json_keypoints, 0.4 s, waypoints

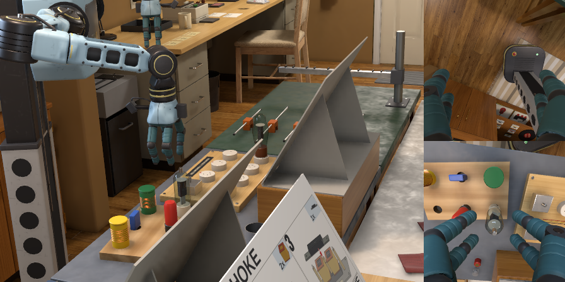R 341 -438 173, 0 0 -100, 31 95 0, 44, tips 19 -30 131, 19 30 131, -19 30 131, -19 -30 131. L 274 341 284, 0 0 -100, 1 -100 0, 112, tips 19 66 131, 19 -66 131, -19 -66 131, -19 66 131. Base. Camera 436 -1952 754, 1 94 -34, 100 -2 -5
{"right": {"points": [340.1, -438.2, 292.6, 330.7, -468.9, 172.5, 350.5, -407.6, 172.6], "thumb": [18.7, -30.2, 130.9], "index": [18.6, 30.4, 130.9], "middle": [-18.6, 29.8, 131.0], "ring": [-18.6, -30.5, 131.2]}, "left": {"points": [273.9, 341.6, 404.3, 274.4, 275.4, 284.5, 273.0, 407.1, 284.1], "thumb": [18.6, 66.1, 131.0], "index": [18.6, -66.1, 131.0], "middle": [-18.6, -66.1, 131.0], "ring": [-18.6, 66.1, 131.0]}, "base": [0.0, 0.0, 0.000]}

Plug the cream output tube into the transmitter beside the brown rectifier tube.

{"right": {"points": [349.7, -441.7, 286.4, 338.5, -467.5, 166.5, 361.6, -417.0, 166.3], "thumb": [18.7, -26.2, 130.9], "index": [18.6, 24.4, 129.9], "middle": [-18.6, 23.8, 130.0], "ring": [-18.6, -24.5, 130.2]}, "left": {"points": [270.7, 337.9, 402.9, 270.0, 272.4, 282.7, 270.7, 404.1, 283.1]}, "base": [-0.1, 0.1, 0.000]}
